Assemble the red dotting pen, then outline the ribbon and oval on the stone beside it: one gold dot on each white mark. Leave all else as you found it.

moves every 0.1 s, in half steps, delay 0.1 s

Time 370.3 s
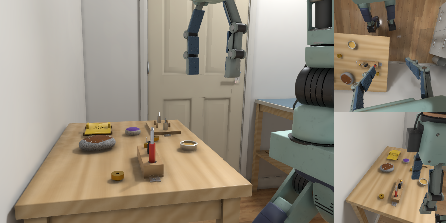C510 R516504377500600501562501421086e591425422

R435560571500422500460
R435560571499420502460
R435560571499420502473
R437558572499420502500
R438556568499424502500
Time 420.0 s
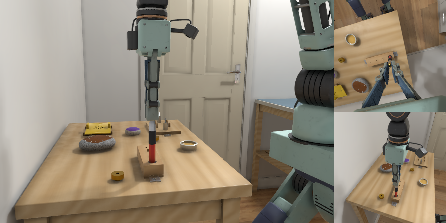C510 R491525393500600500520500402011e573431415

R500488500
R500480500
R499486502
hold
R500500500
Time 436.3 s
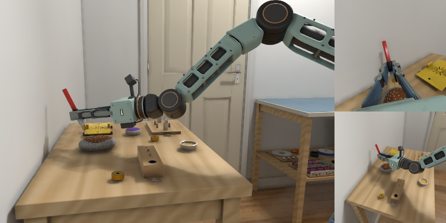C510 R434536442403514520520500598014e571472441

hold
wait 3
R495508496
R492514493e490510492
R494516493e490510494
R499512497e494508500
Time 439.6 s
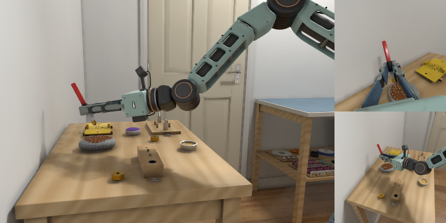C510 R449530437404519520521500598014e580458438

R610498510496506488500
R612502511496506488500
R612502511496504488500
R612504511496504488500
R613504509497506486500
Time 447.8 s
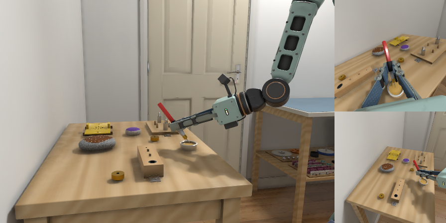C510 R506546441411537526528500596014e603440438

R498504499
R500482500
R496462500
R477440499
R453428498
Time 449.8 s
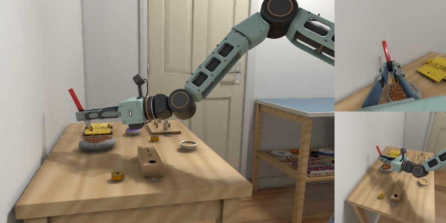C510 R441536437403514519519500598014e573468441

R502502501
hold
hold
hold
R506506485
R511510472
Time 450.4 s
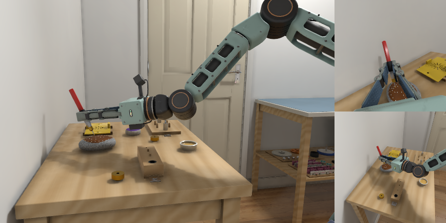C510 R441536437403514519519500598014e573468441

R509510473
R503508486
R502510494
R501512498
R500508500
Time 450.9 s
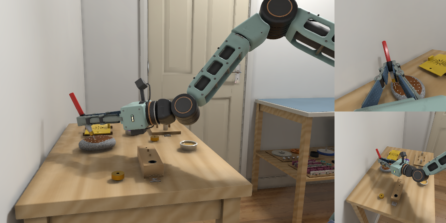C510 R443539432403514519519500598014e572469440

hold
R500496500e501492492
R502492501
R509492504
R517496507
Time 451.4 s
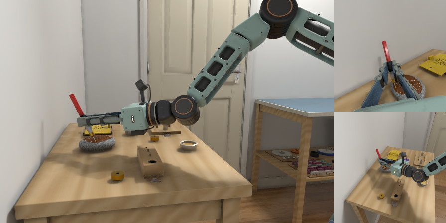C510 R443538432403514519519500598014e572468439

R513502505
R504508501
R498508499
hold
R500496500
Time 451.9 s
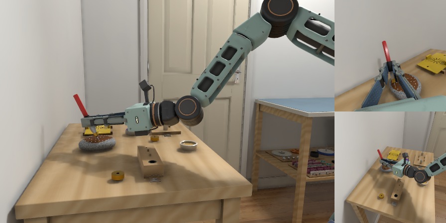C510 R445539433403514519519500598014e573468440

R502492501
R509492504
R516496509
R512504507
R504510501
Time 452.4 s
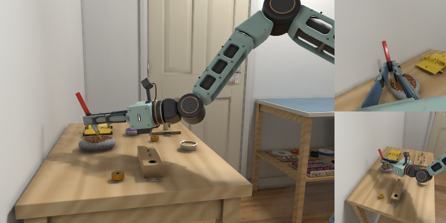C510 R448538434403514519519500598014e574466441

R498510499
hold
R500496500
R504488501
R521470502501502498500
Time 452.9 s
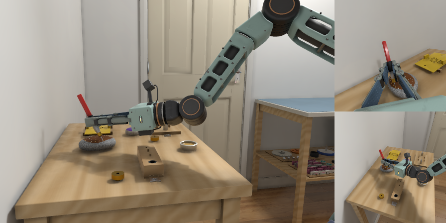C510 R448539434403514519519500598014e575466441

R542456502500502496500
R571456505499502493500
R594468512497504490500
R604484514496506488500
R608498515495506485500
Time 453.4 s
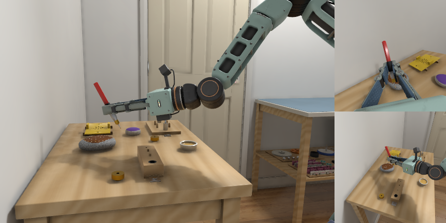C510 R462530436404519521521500598014e587452439

R610504516496506483500
R610506516496506483500
R609512513495506485500
R602524513497506486500
R584548510499504491500
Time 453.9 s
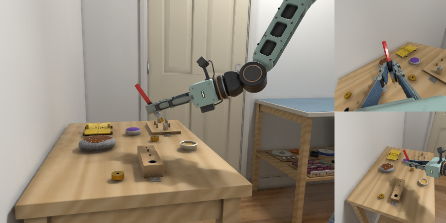C510 R495532440409534525526500596014e609435431

R563570504500502496500
R532570502
R511552500
R503526499
hold
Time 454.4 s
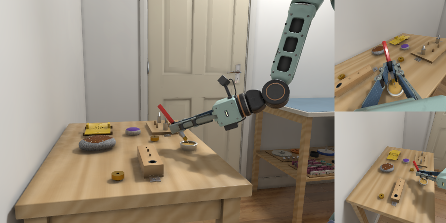C510 R506546441411537526528500596014e603440439

R500484500
R495464502
R478440500
R458428498
R432442497500498504500
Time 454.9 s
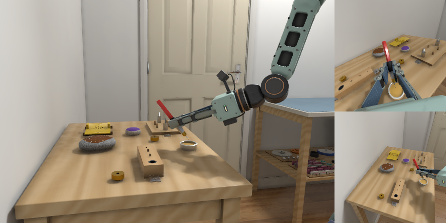C510 R503537441411537526528500596014e610434431

R412462495503496510500
R401484495504496512500
R401494495503496514500
R401498495502494516500
R399500494505494515500
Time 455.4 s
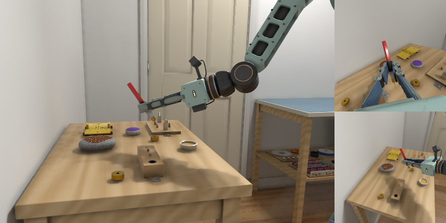C510 R478530439407528524525500597014e596443437

R399500494505494515500
R401502495503494514500
R405514496504494512500e435566511
R412528495503496510500
R435532495
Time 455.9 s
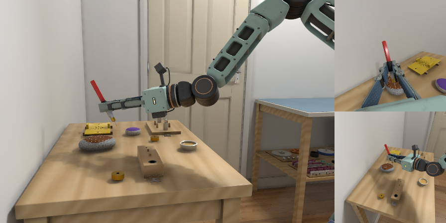C510 R451531438403516520520500598014e579461441

R460528499501500503500
R483516500
R496508499
hold
hold
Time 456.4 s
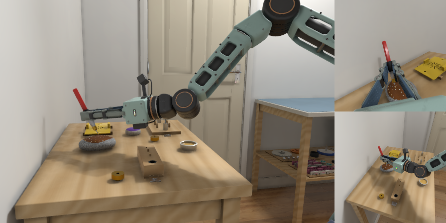C510 R444536438403514520520500598014e574466441

hold
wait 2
R517506494
R534512490
R532510491
R515508495
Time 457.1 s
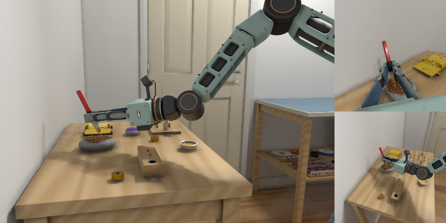C510 R448538436403514520520500598014e576465442

R505508498
R502510501
R500508500
hold
R500496500
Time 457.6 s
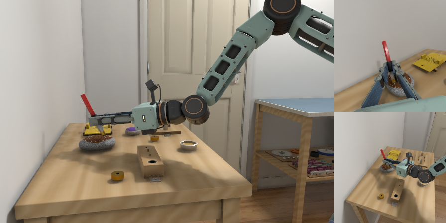C510 R449539436403514520520500598014e575466442

R501490503
R505492509
R509498514
R508504512
R503508503
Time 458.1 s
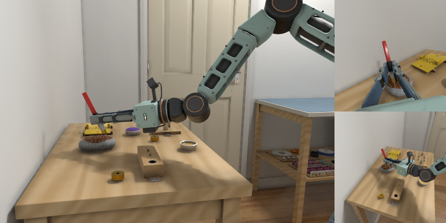C510 R451538438403514520520500598014e577465443

R500508500
hold
R500496500
R499492502
R503492510
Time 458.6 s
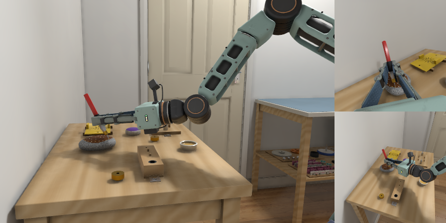C510 R451539438403514520520500598014e577465443

R504496517
R504504512
R502510505
R500510500
hold
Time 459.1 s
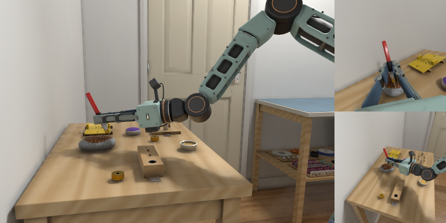C510 R452539441403514520520500598014e577465445

R500496500
R503488499
R518472499
R539458499499500497500
R567456499499502493500
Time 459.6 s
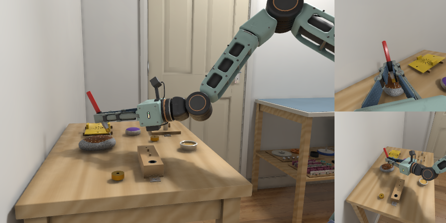C510 R454536440403514520520500598014e582460444

R588464501496504490500
R598482503496506488500
R604496503498506484500e568434465
R604504503496506483500e568438458
R606506504494508483500e568444458
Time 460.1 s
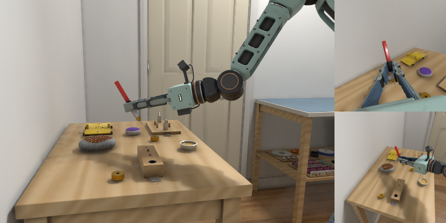C510 R476530441406524522523500597014e597444439

R604514503495508485500e562454463
R596528502497506486500
R577552501
R555570498500502496500
R529566499
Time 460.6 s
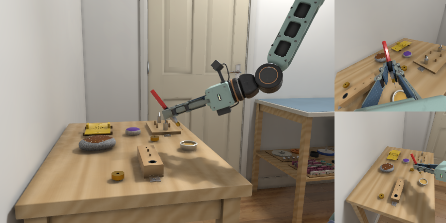C510 R503536441411537526528500596014e609435432

R509546499
R500524500
R500506500
R500478500
R494456500
